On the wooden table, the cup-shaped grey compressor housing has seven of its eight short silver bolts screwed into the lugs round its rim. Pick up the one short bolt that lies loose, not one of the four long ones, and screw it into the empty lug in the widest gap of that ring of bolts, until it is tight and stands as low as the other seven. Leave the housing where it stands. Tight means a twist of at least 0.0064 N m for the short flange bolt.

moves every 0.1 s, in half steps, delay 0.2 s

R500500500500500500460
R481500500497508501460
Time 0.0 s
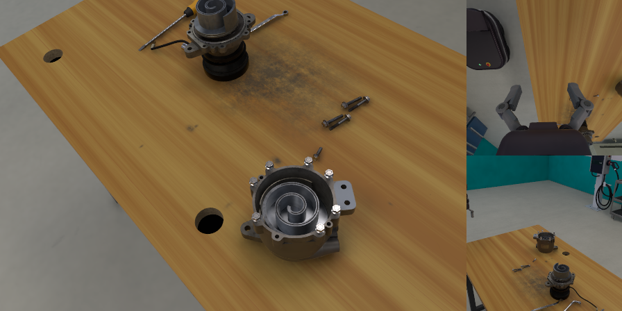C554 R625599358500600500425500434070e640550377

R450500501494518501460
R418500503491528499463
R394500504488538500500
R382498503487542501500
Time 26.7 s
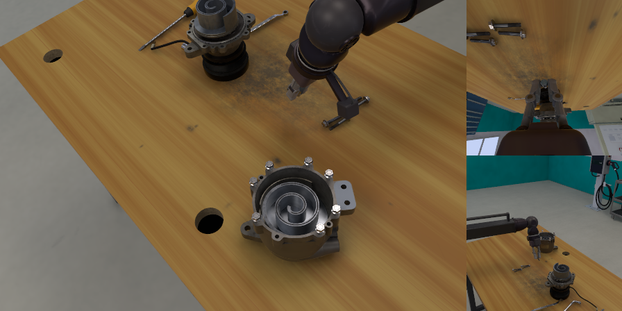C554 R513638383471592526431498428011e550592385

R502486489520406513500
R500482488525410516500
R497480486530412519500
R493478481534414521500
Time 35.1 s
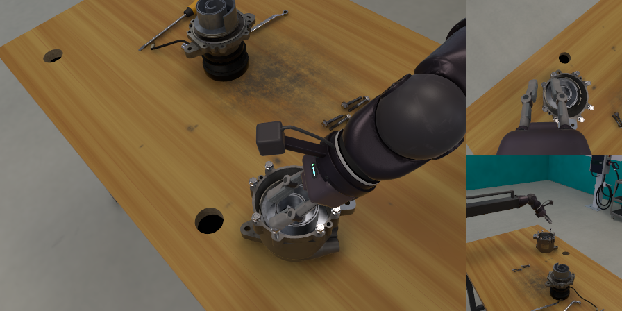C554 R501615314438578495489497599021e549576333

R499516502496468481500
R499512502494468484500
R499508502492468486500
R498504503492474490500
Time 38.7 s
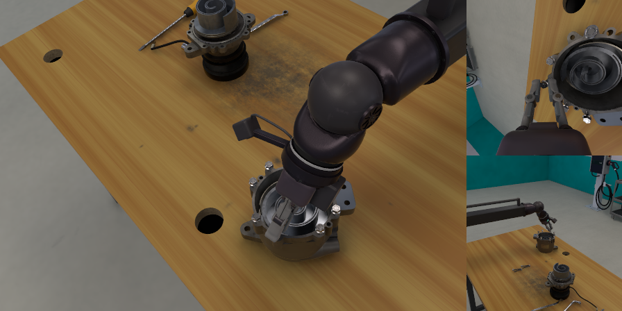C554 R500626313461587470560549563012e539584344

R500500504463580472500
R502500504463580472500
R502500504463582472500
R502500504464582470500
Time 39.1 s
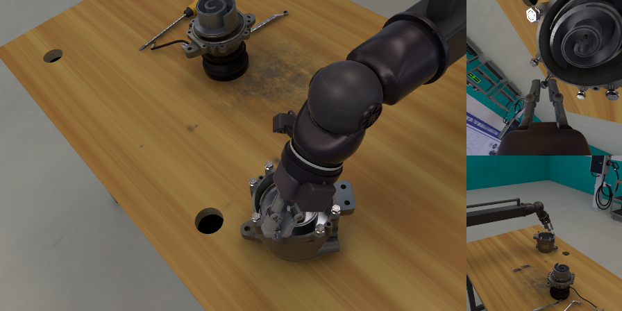C554 R500626313460586470590543502012e539584344

R502500504464580470500
R502500501463582472500
R502500501463582472500
R502500501462580474500
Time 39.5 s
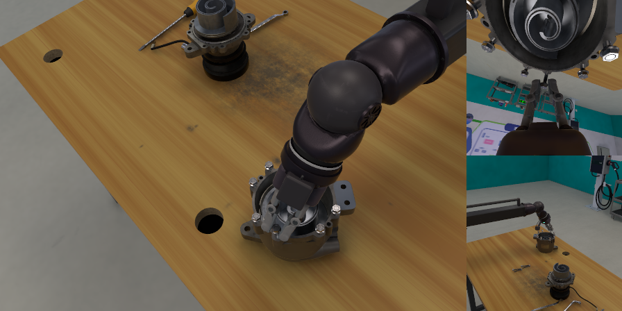C554 R500626314460587471578515439012e539584344

R502500501462580474500
R502500501463582472500
R500498500463580472500
R500498500463580472500
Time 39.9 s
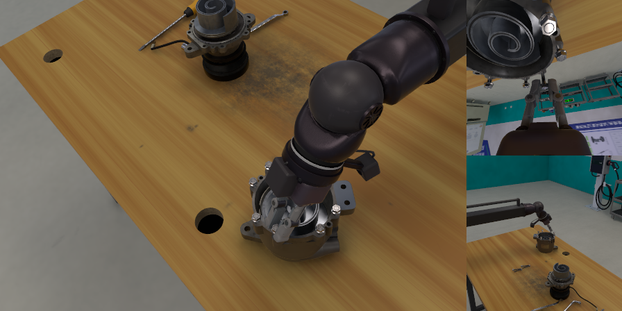C554 R500627314460587471527481406012e539584344

R499498502463580472500
R499500502462582474500
R501500503462582474500
R501500503463582472500
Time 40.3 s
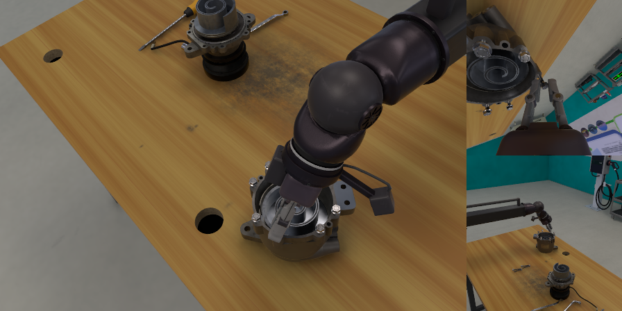C554 R500626313460587471464456418012e539584344

R501500503463580472500
R501500503463580472500
R501500503463582472500
R502500504463582472500
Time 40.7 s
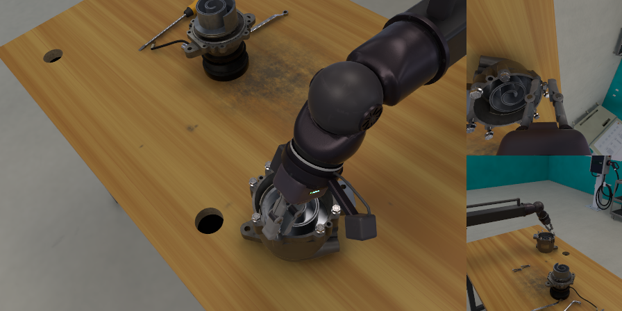C554 R500626313460587470415453478012e539584344

R502498504463582472500
R502498504463580472500
R501498503462582474500
R501500503464578475500
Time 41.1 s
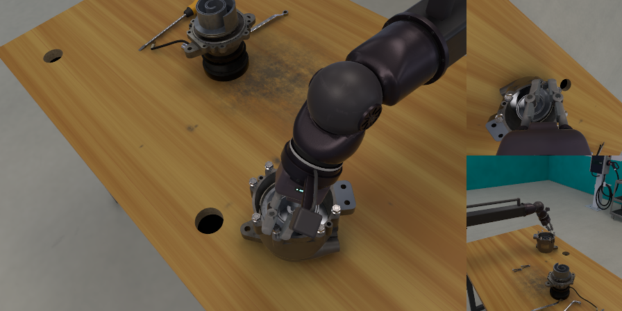C554 R500626313460587470411472536012e539584344

R501500503477550483500
R502500501493518493510
hold
R502500501500500500500
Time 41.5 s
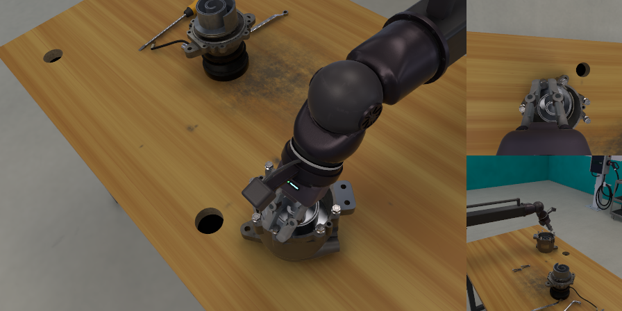C554 R500626314460587471429491570011e539584344

hold
hold
hold
hold
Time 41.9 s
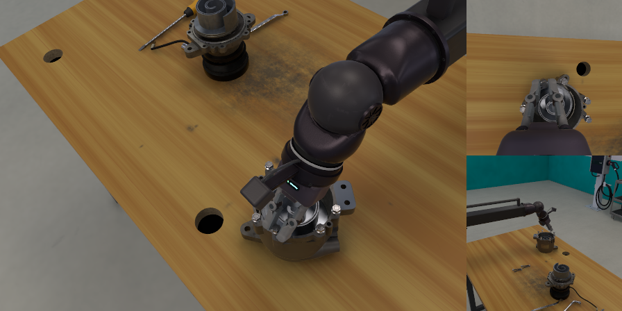C554 R500626314460587471429491570016e539584344

hold
R500500500502496501500
R500500500514468511500
R498500499528436523500
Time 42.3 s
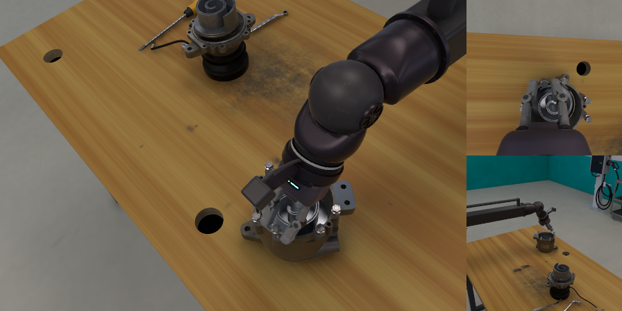C554 R500626314460587471428491569022e539584344

R500500500535420527500
R499500502538418526500
R499498502538418526500
R500498500537418528500
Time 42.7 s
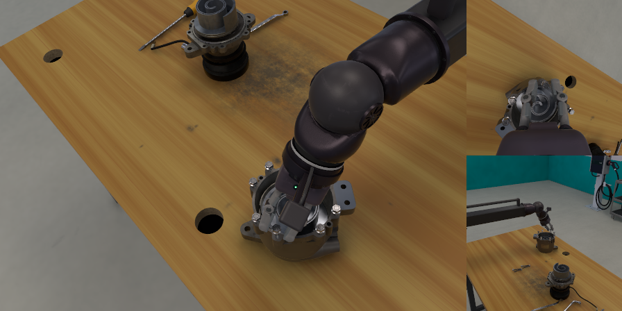C554 R500627314460587470408464518022e539584344

R500500500537418528500
R500500500538418529500
R500500500538416529500
R500500500538416526500
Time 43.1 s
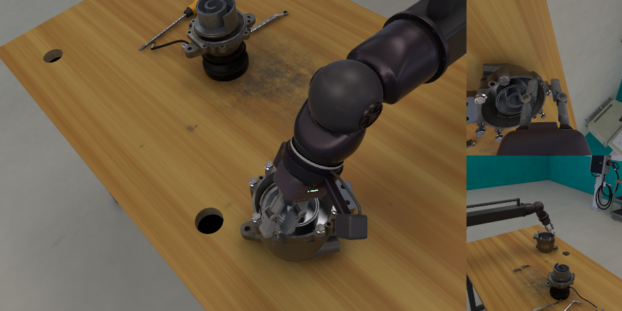C554 R500626314460587470428450452022e539584344

R499500502538418526500
R500500500538418529500
R500498500538418529500
R500500500538418526500
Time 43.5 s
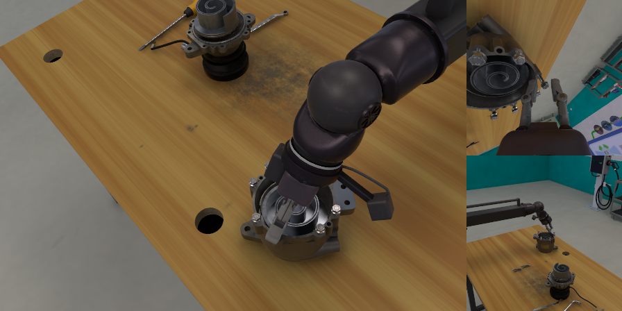C554 R500626314460587470484462409022e539584344

R499500502538418526500
R500498500537418528500
R500498500537416528500
R500500500538418526500
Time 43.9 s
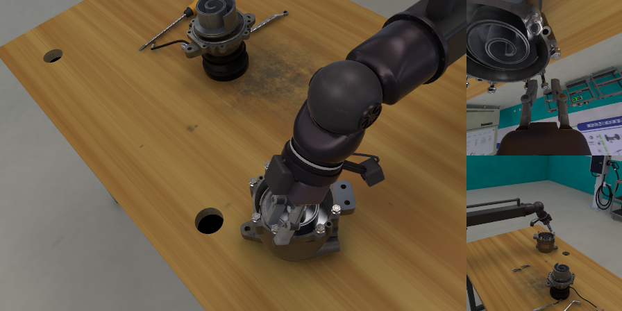C554 R500626314460587470547492412022e539584344

R500500500540418527500
R500498500538418529500
R500498500537418528500
R499500502538418526500
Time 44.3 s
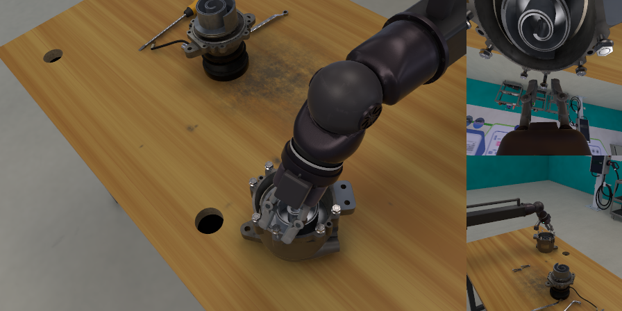C554 R500626314460587470587526459022e539584344

R500500500538416526500
R500498500537416528500
R502498501538418529500
R502498501538418529500
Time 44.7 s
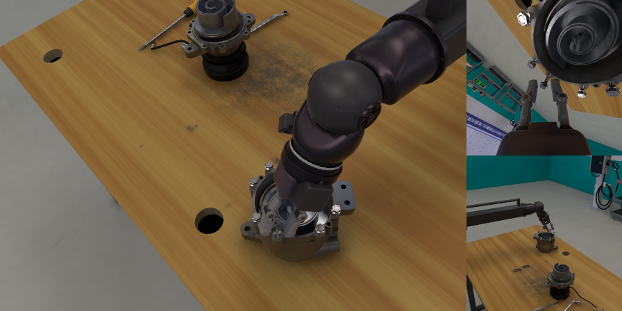C554 R500626314461587470584547526022e539584344

R500500500538418526500
R499500502538418526500
R500498500537418528500
R500498500537418528500
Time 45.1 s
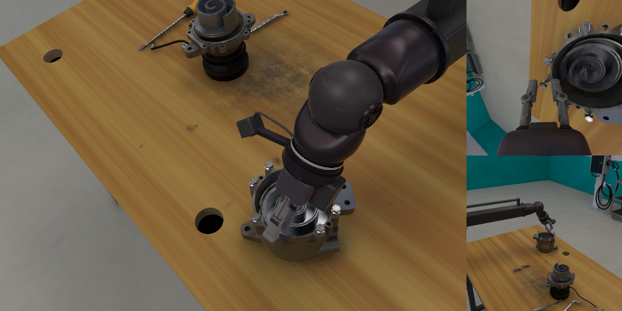C554 R500627314461587471539545581022e539584344

R500498500537418528500
R500500500538418529500
R500500500538420526500
R500500500523448517500
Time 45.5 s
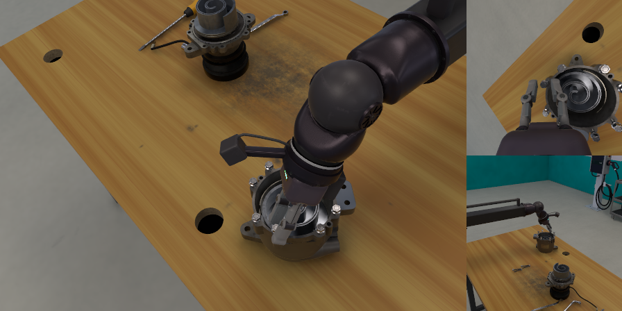C554 R500626314460587470474520594022e539584344

R499500502508482505500
hold
R500498500500500500500
R500498500500500500488
